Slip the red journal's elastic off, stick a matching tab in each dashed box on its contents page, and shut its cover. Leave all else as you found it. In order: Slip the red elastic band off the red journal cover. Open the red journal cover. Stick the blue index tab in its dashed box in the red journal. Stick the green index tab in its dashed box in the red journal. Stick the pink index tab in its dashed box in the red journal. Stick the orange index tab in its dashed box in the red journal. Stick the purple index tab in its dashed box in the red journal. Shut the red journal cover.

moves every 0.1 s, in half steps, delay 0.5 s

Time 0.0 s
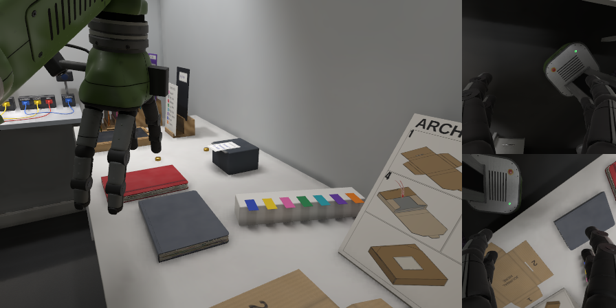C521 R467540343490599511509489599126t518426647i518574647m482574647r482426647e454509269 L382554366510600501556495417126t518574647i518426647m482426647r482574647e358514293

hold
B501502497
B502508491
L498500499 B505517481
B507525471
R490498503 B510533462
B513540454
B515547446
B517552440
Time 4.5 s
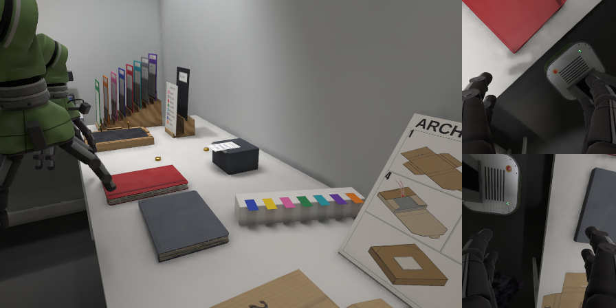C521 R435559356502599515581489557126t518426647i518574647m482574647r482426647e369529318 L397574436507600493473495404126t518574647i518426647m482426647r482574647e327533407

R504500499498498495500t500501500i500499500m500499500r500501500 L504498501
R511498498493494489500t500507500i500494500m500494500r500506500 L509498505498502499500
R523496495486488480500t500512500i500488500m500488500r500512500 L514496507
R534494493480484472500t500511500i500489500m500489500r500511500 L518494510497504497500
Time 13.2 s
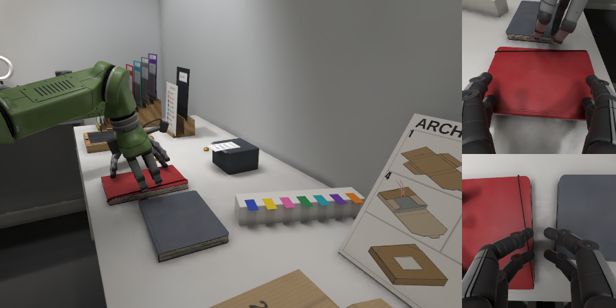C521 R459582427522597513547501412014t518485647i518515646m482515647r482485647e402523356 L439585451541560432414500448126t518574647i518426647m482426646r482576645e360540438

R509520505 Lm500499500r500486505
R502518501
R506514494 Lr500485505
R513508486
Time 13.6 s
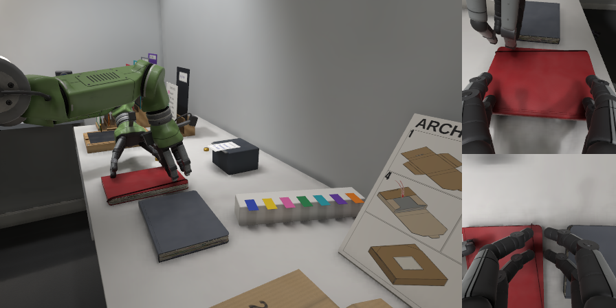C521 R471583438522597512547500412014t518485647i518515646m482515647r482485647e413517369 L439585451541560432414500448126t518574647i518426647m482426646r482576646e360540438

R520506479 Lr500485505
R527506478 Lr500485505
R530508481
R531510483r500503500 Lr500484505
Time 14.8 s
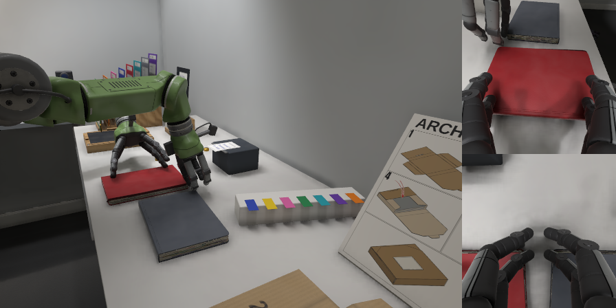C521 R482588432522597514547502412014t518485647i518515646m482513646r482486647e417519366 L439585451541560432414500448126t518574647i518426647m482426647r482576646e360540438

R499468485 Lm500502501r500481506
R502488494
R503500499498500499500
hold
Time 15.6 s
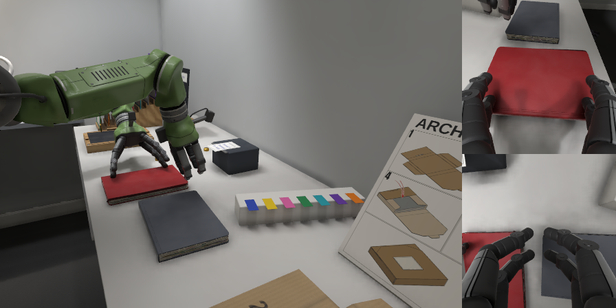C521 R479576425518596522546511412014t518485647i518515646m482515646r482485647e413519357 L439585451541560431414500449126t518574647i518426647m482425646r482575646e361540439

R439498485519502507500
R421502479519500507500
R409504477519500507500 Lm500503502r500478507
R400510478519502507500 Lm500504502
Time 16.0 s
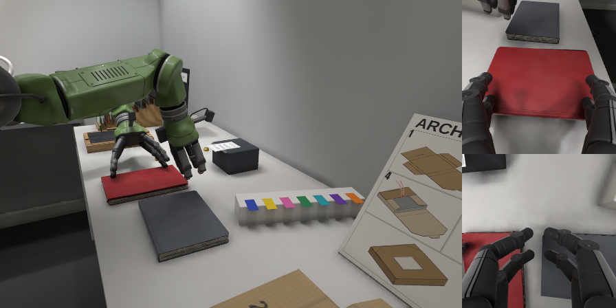C521 R478576425518596523546513412019t518482647i518517646m482517647r482483647e412521355 L439585451541560432414500449126t518574647i518426647m482425646r482576646e360540439

R400516478518502508500
R407520481518500508500 Lr500478506
R419522484518500508500 Lr500478506
R440526490517500506500 Lm500505502
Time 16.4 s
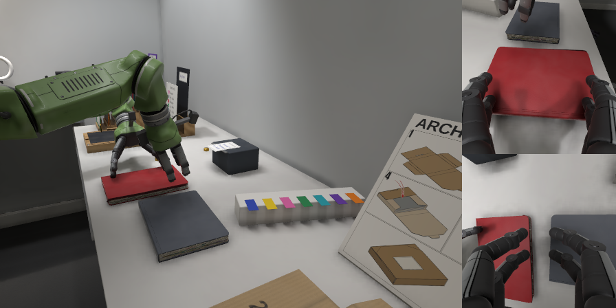C521 R464575421515592537545527415030t518477647i518523647m482523647r482477647e399526343 L439585451541560431414500449126t518574647i518426647m482425646r482575646e361540439

R460528494517500506500
R478530503513500506500 Lr500478506
R490530509505500504500 Lm500506502r500477506
R497528509
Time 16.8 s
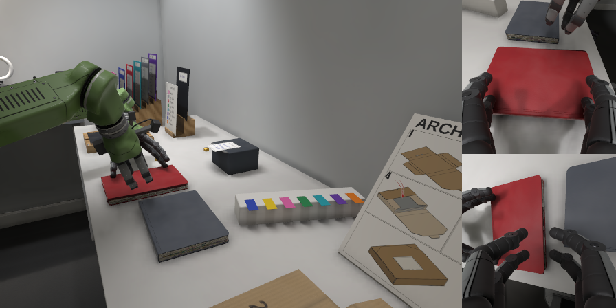C521 R441578417511586550542542420030t518477647i518523647m482523647r482477647e384530328 L438585451541560431414500449126t518574647i518426647m482425646r482575647e361540439

R501522504
R501518503 Lm500507502
R501514503
R503506497
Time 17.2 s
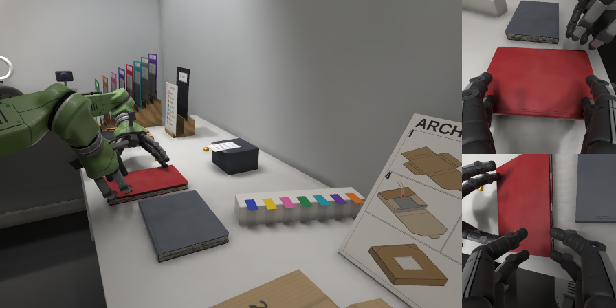C521 R435583417509581558541550424030t518477647i518523647m482523647r482477647e379532323 L438585451541560431414500449126t518574647i518426647m482425646r482575647e361539439

R508500490
R512490485 Lm500508503r500476505
R513476481e496500494 Le492508493
R512458483
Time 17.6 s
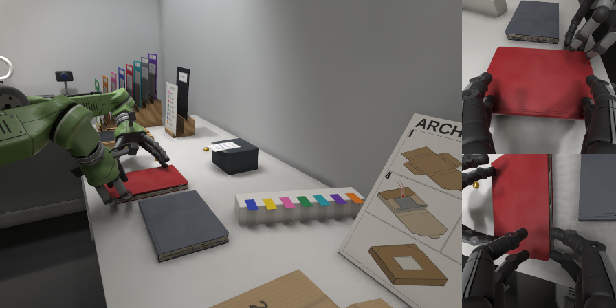C521 R434587417508581558541550423030t518477647i518523647m482523646r482477647e380533323 L438585451541560431414500449126t518574647i518426647m482425646r482575647e361539439

R512446485 Lr500476506
R510458491 Lm500509504
R505482498
Lm500510504r500475507
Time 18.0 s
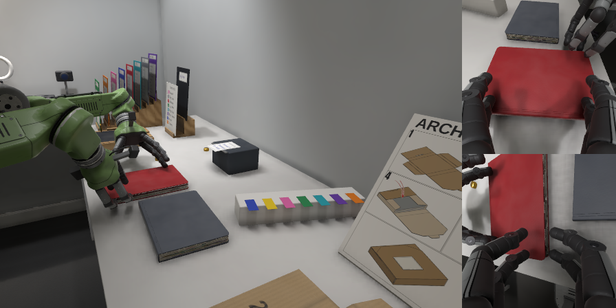C521 R436586415508581558541550424030t518477647i518523647m482523646r482477647e379533322 L438585451541560431414500449126t518574647i518426647m482425646r482575646e361539439

hold
hold
Lm500510504
Lm500511504
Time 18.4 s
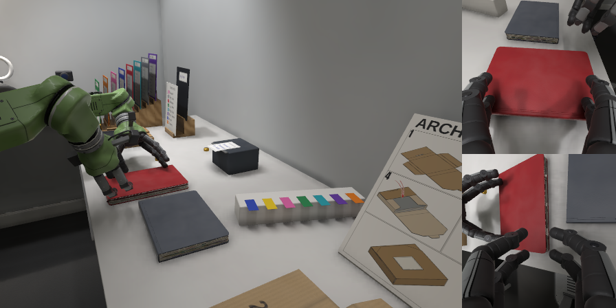C521 R437577412509581558541550424030t518477647i518523647m482523646r482477647e378531322 L438585451541560431414500449126t518574647i518426647m482424646r482575646e361539439

R502504505
R504504506
Lm500511503r500474507
hold
Lm500512503
Rt500502500i500499500m500499500r500502500 Lt500498500i500502500m500510502r500480505
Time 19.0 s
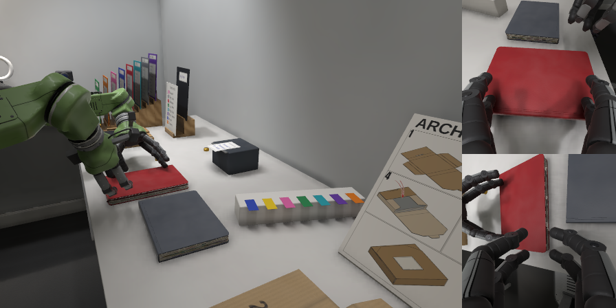C521 R437577412508581558541550424030t518477647i518523647m482523646r482477647e378531322 L438585451541560431414500449126t518574647i518426647m482425647r482575646e361539439

R509494503499496496500t500504499i500496499m500496499r500505499 L498514495504494501500t500493500i500507500m500510501r500487502
R517482506501488490500t500502500i500499500m500499500r500502500 L498506493509490503500t500488500i500512500m500514501r500486501
R532466507502480482500i500499500m500499500 L503492484517482506500t500489500i500511500m500515501r500487500
R544454507501472473500t500499500r500499500 L512476472523472508500t500491500i500511500m500515501r500486501
R559450499501466466500 L524460455525464507500t500494500i500511500m500513501r500487501
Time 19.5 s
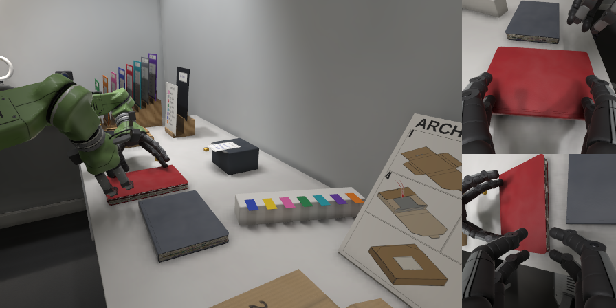C521 R438577412509581558541550424029t518478647i518523646m482523646r482478647e379531322 L439585451541560432414500449126t518573647i518427647m482425646r482575646e361539439

R571448491503462461500 L533456442528460505500t500495500i500511500m500512500r500488500
R581454481502460458500 L541464430530456504500t500496500i500511500m500512500r500488500
R585464474501460456500 L546472423530456500500t500495500i500511500m500511500r500489500
R590474468499460455500 L543486424528454497500t500493500i500511500m500512500r500488500
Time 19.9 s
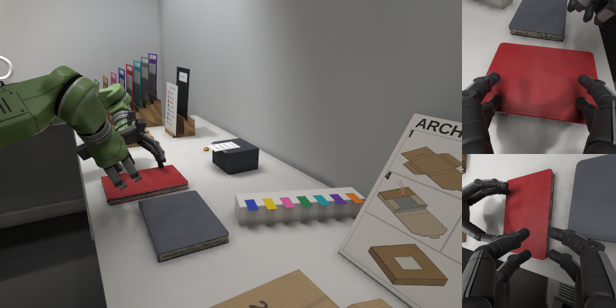C521 R445571414511580559557544431026t518479647i518521646m482521646r482480647e381531325 L440584449545570444421502438105t518561647i518440647m482440646r482562646e355542431

R590482461499462455500 L539498429527454495500t500491500i500512500m500512500r500488500
R581490462497466459500 L526508443525458490500t500491500i500512500m500512500r500488500
R569498465498470463500 L512514460521464488500t500491500i500512500m500511500r500488500
R556502473498478470500 L502518477517474489500t500491500i500505500m500505500r500494500
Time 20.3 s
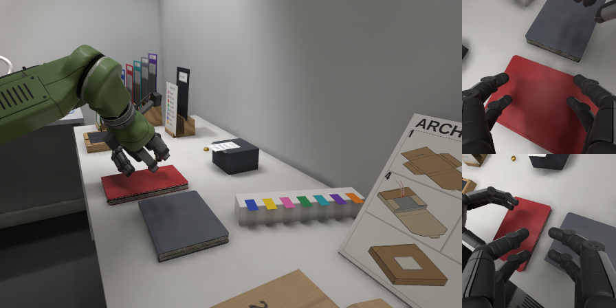C521 R461561411516575564585523452026t518479646i518521646m482521646r482479647e389531329 L449576436555580476444515419086t518554647i518453647m482454647r482548647e347544417

R542502483499484478500 L498516489511482491500t500490500i500505500m500505500r500495500
R524502491498492489500 L495512496506490496500t500488500i500503500r500496500
R507500498499498496500 L497504501503496499500t500498499i500505499m500505499r500495499
Lt500489497i500519495m500518495r500481495
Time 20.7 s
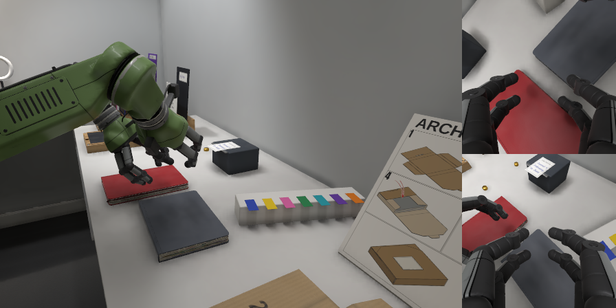C521 R479559403520571568597495476026t518479646i518521646m482521646r482479647e398532331 L455577424562578509472533410062t518544647i518466647m482467647r482535647e341546411

Lt500496500i500501500m500501500r500499500
Lt500490498i500510497m500510497r500490497
L498500499t500501501i500491502m500491502r500509502
hold
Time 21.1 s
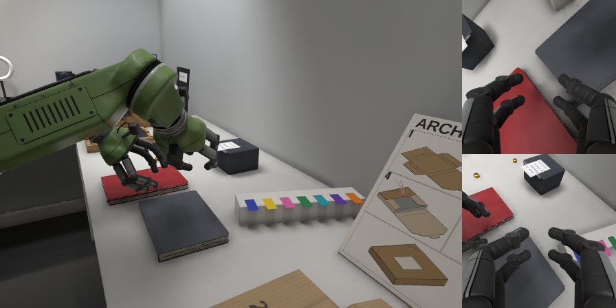C521 R486559401522569569598485483026t518479646i518521646m482521646r482479647e401533331 L455579423564575519481539410045t518533647i518472646m482473646r482528646e339547410

R494498498 L497502501i500492502r500508502
Lt500501501
hold
R498498499
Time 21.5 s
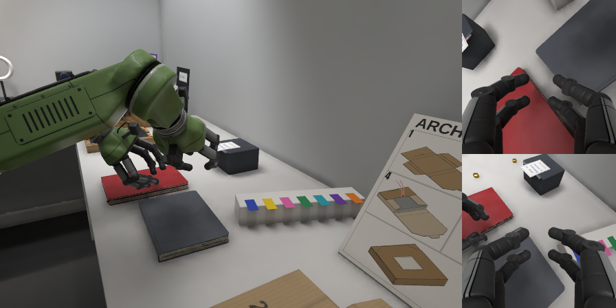C521 R485559401522569569597485483026t518479646i518521646m482521646r482479647e401533331 L455579423564575519481539410032t518526646i518478645m482478645r482522645e339547410

hold
R498498499 L498502499
L495524502501500498500
L493544508499498497500
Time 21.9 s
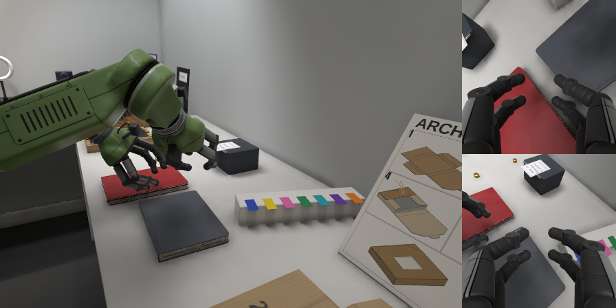C521 R485559400522569569597485483026t518479646i518521646m482521646r482479647e401533331 L455580423564575519481539410040t518528647i518472647m482472646r482528646e339547410

L489538513
L491518514
L492506510
L493502508
L496496505
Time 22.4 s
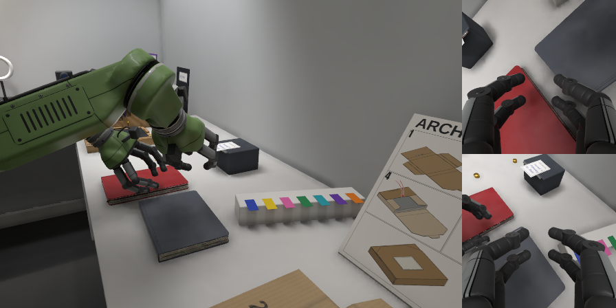C521 R485559400522569569597485483026t518479646i518521646m482521646r482479647e401533331 L454585424564574519482538409040t518528647i518472647m482472646r482528646e337548411

L497492503
L497486501
L497480501
L497470503r500498500
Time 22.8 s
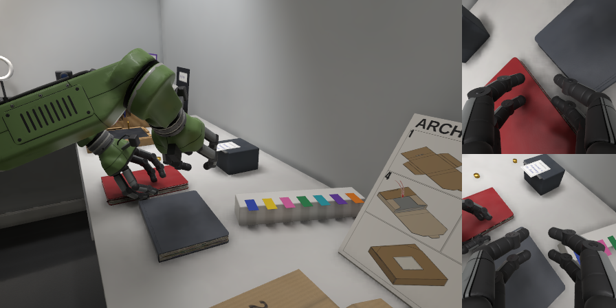C521 R485559400522569569597485483026t518479646i518521646m482521646r482479647e401533331 L453587426565574519482538409040t518528647i518472647m482472646r482528646e336548411

L496462505
L493454508
L491446514r500498500
L486444521
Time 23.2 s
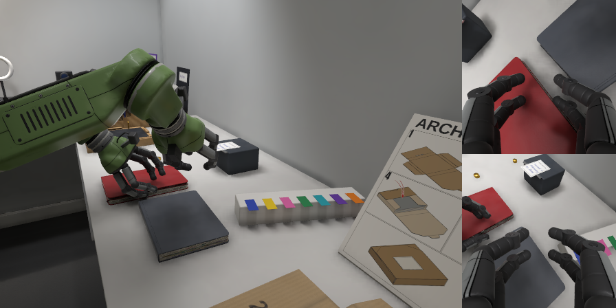C521 R485559400522569569597485483026t518479646i518521646m482521646r482479647e401533331 L453585427565574519482538409040t518528647i518472647m482472646r482529647e336548411

L484446526
L481448531498496499500
L479450537494492498500
L473458541489482496500r500500499
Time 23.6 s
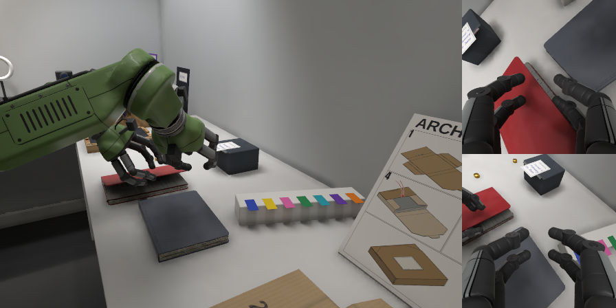C521 R485559400522569569597485483026t518479646i518521646m482521646r482479647e401533331 L452575429565574519482538409040t518528647i518472647m482472646r482528647e336546411

L469464546485470495500t500497500i500503500m500502500r500497500
L467472546479462493500t500491500i500508500m500508500r500491500
L467478546477458492500t500488500i500512500m500511500r500488500
L466488543477460492500t500494500m500511500
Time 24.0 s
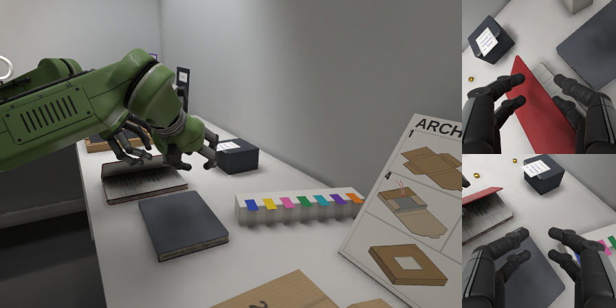C521 R485559400522569569597485483026t518479646i518521646m482521646r482479647e401533331 L448564435565574519485537408040t518528647i518472647m482472646r482528647e336544411

L469494540480462491500t500495500i500505500m500504500
L472502537482466492500t500499500r500499500
L474506531486472493500t500492497i500508497m500507497r500492497
L479510524489476494500t500499500i500502500m500502500r500499500
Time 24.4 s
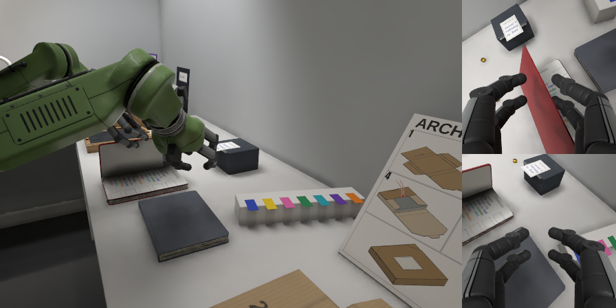C521 R485559400522569569597485483026t518479646i518521646m482521646r482479647e401533331 L442558445563574524511523403026t518520647i518478647m482478646r482521647e334542410

L484510522489480496500t500495498i500506498m500506498r500494498
L485508524481488500500t500492497i500512495m500511496r500488495
L485506531471496505500t500502501i500498501m500499501r500502501
L484504535466500507500
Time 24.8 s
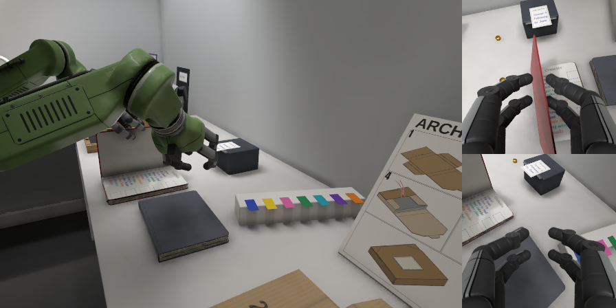C521 R485559401522569569597485483026t518479646i518521646m482521646r482479647e401533331 L435559454560574530537506408011t518513646i518486646m482485645r482514646e331541409

L484504535466500507500i500492503m500493503r500508503
L484504533468500508500r500504502
L485504531468500506500i500499500r500501500
L489502519480498504500
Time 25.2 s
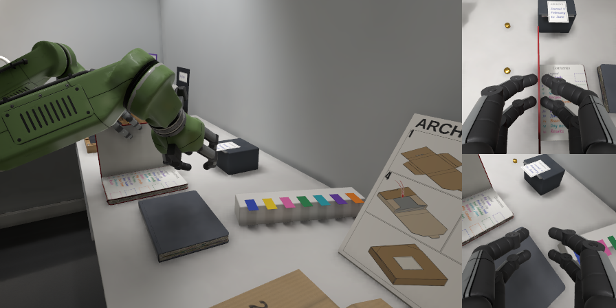C521 R485559400522569569597485483026t518479646i518521646m482521646r482479647e401533331 L433560459558578524544494411001t518509644i518492644m482492643r482509644e333540410

hold
L498498499
hold
hold
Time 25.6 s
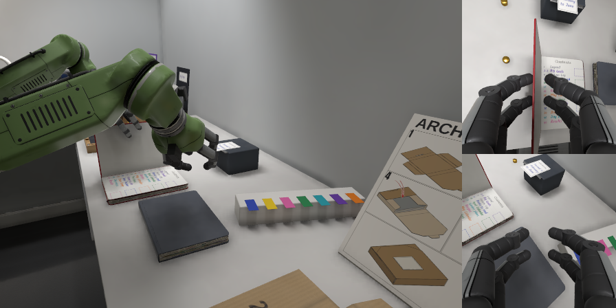C521 R485559401522569569597485483026t518479646i518521646m482521646r482479647e401533331 L430562466554584503545475414015t518515647i518484647m482486646r482516647e341536417

hold
R501500498501506503500
R504500495504514508500
R511498491508524513500
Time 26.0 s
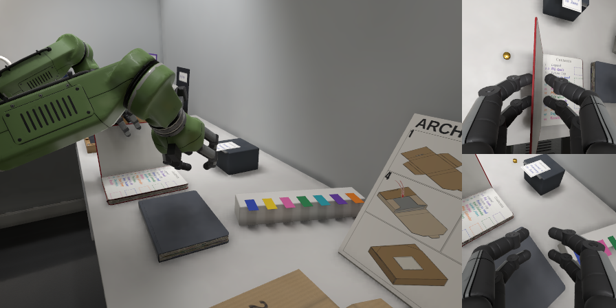C521 R485559400522569569597485483026t518479646i518521646m482521646r482479647e401533331 L429562467553585501546473416015t518515647i518485646m482485646r482515646e342535418

R520498484512532519500
R532502475515540524500
R542506470518544527500
R552508465522546527500
R558512461522546527500
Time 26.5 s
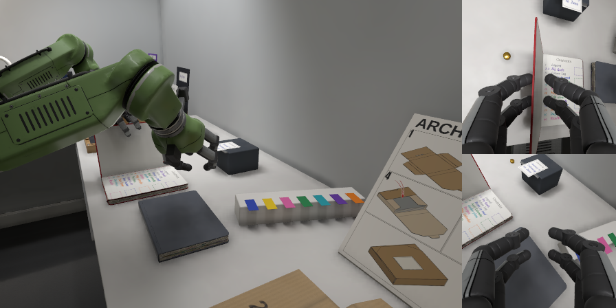C521 R486559400524569568597490476026t518479646i518521646m482521646r482479647e400533330 L429562467553585501546473416015t518515647i518485646m482485646r482515646e342535418

R561516460522546527500
R561518460524544527500
R557522463527544526500
R555526468529544527500
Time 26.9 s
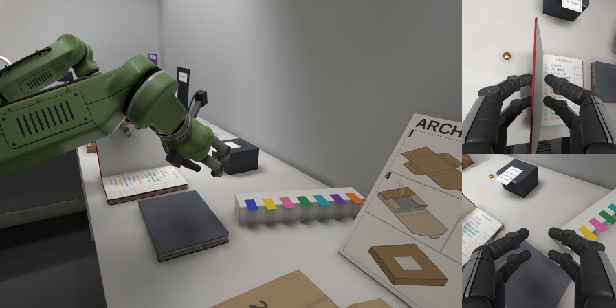C521 R494560395532566568585511449026t518479646i518521646m482521646r482479647e402532329 L429562467553585501546473416015t518515647i518485646m482485646r482515646e342535418

R547532474529542525500
R538536481529540525500
R526538492528536522500
R515534501525530519500
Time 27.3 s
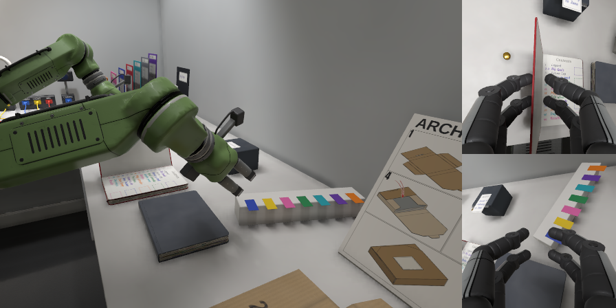C521 R507563386541561568560538429026t518479646i518521646m482521646r482479647e407532328 L429562467553585501546473416015t518515647i518485646m482485646r482515646e342535418

R505528504518522515500
R500520506514516509500
R497512503507508505500
hold
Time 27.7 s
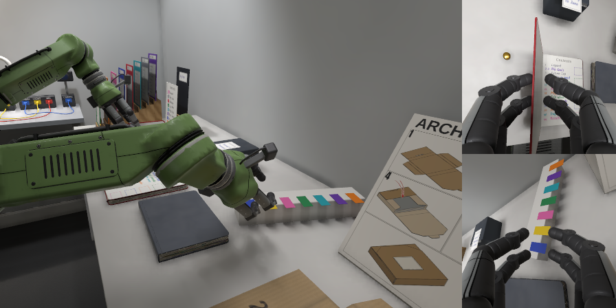C521 R518570381550555567528563427026t518479646i518521646m482521646r482479647e410534327 L429562467553585501546473416015t518515647i518485646m482485646r482515646e342535418

hold
hold
hold
hold
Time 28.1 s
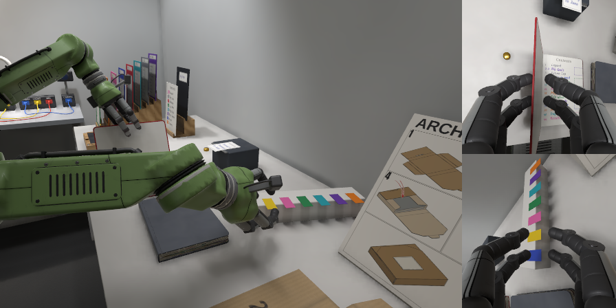C521 R519576382555552566510574434026t518479646i518521646m482521646r482479647e409535328 L429562467553585501546473416015t518515647i518485646m482485646r482515646e342535417

R500496500
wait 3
R494510513502502501500
R489522526
R490520528
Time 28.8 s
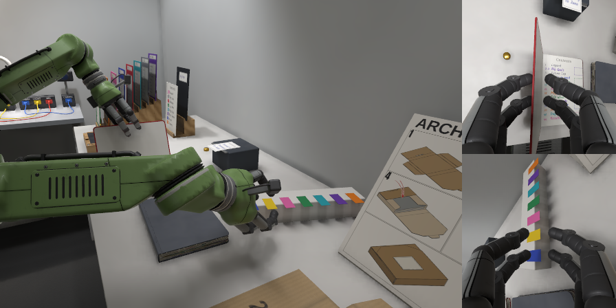C521 R519576382555552566510574433026t518479646i518521646m482521646r482479647e409535328 L429562467553585501546473416015t518515647i518485646m482485646r482515646e342535418

R494508523501500498500
R495500513
hold
hold
Rt500502500i500498500m500498500r500503500
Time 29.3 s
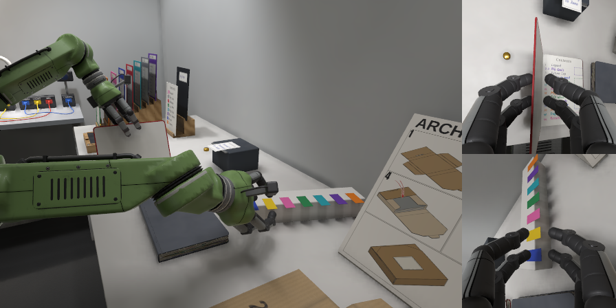C521 R518579386555551566509574434026t518479646i518521646m482521646r482479647e409536329 L429562467553585501546473416015t518515647i518485646m482485646r482515646e342535418

Rt500505500i500496500m500496500r500505500
Ri500496500
Rt500505500i500496500m500496500r500505500
Rt500505500i500496500m500496500r500505500
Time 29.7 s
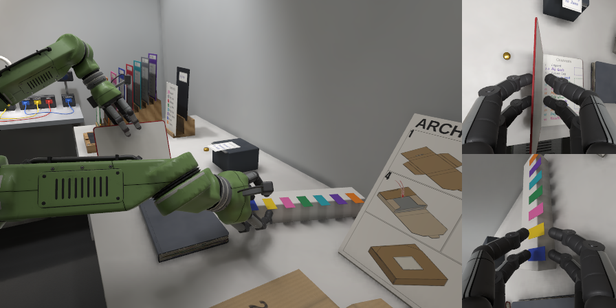C521 R518580388556551566510575434026t518479646i518521646m482521646r482479647e409536329 L429562467553585501546473416015t518515647i518485646m482485646r482515646e342535418

Rt500505500i500496500m500496500r500505500
Rt500505500i500496500m500496500r500505500
Rt500505500i500496500m500496500r500505500
Rt500505500i500496500m500496500r500505500
Rt500505500i500495500m500496500r500505500
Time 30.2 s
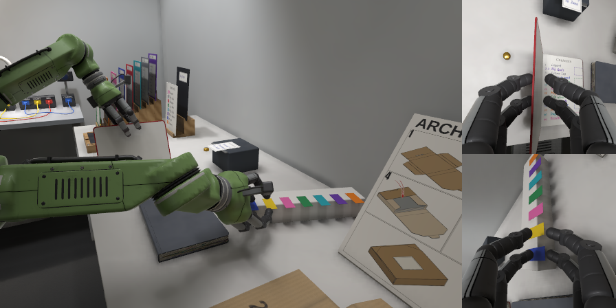C521 R518580388556551566510575434016t518485646i518517646m482517646r482485647e409536329 L429562467553585501546473416015t518515647i518485646m482485646r482515646e342535418

Rt500504500i500495500m500496500r500505500
Ri500495500m500495500
R498496499i500495500m500495500
R499484504m500495500r500501500
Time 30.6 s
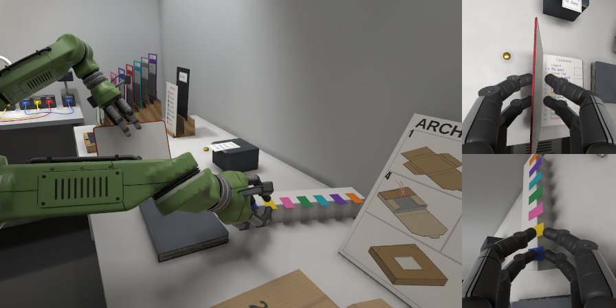C521 R518580388556551566510575434004t518492646i518512646m482512646r482491647e409536329 L429562467553585501546473416015t518515647i518485646m482485646r482515646e342535418

R497472509t500503498i500495498m500496498r500506497
R496462511496498499500t500505498i500495497m500496498r500508497
R492460512492496497500i500495497m500496497
R477458517487494495500t500504498r500507497
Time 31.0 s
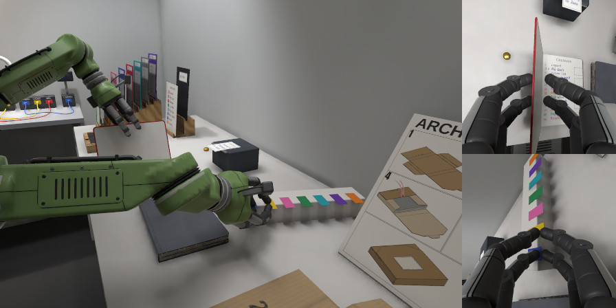C521 R518579388556551566510575434000t518495647i518508647m482509647r482494647e409536329 L429562467553585501546473416015t518515647i518485646m482485646r482515646e342535418

R457460525483492494500r500506497
R438466538481490493500
R422476549481490493500m500495498
R411486556483490494500
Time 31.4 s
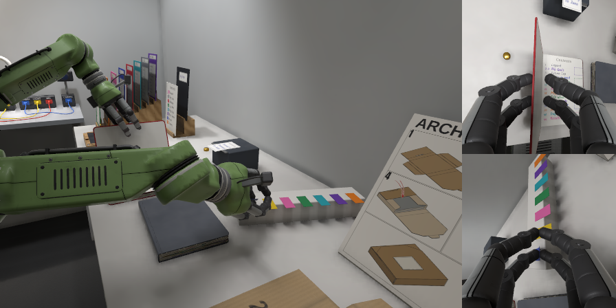C521 R517574390555552565511573433000t518495647i518507647m482508647r482495647e408534330 L429562467553585501546473416015t518515647i518485646m482485646r482515646e342535418

R406492558485490495500i500496498
R406496556487490495500t500503499
R406500556487490495500
R404506556487490495500
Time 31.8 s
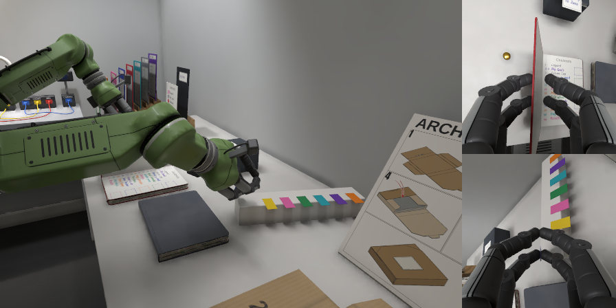C521 R507566397554558562518564425000t518495646i518507647m482508646r482495647e400531331 L429562467553585501546473416015t518515647i518485646m482485646r482515646e342535418

R403508553487492495500
R402510551488492498500
R403514549488490498500
R401518542487488495500
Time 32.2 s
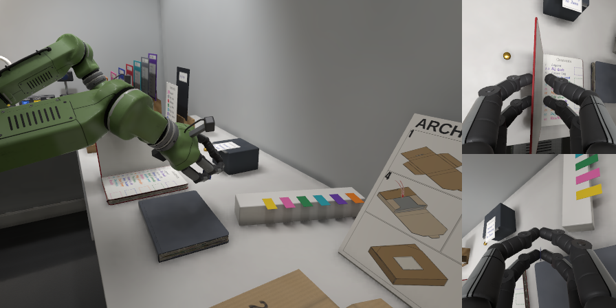C521 R488565409552562558525554420000t518495646i518508647m482508646r482495647e389530330 L429562467553585501546473416015t518515647i518485646m482485646r482515646e342535418

R402522534485488495500t500502498
R411526518484490497500
R424528505486490497500
R447530494488488498500
